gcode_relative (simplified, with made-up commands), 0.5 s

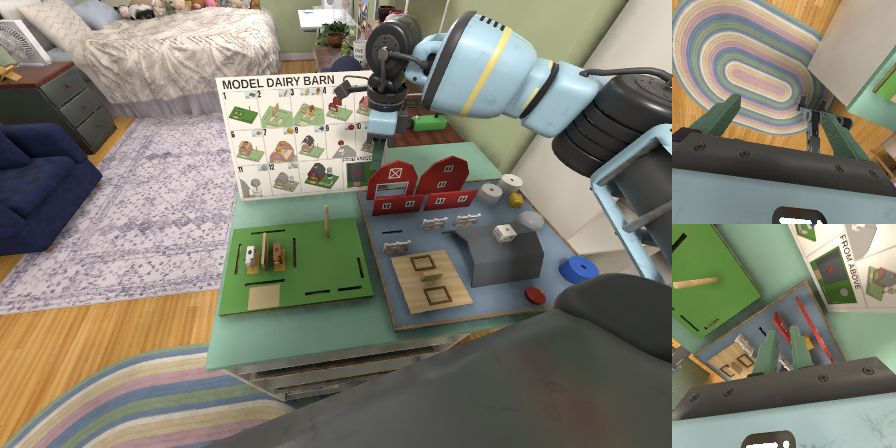R 593 -246 164, 0 0 -100, 87 -50 0, 18. L 403 397 205, 0 0 -100, 0 -100 0, 110. Base. Head -18 50. Camera 197 -24 480, 61 -20 -77, -31 -95 0

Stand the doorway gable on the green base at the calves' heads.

T1 G91 G1 X19.7 Y-60.8 Z-2.4 A0.3 B0.2 C17.0 S17.7
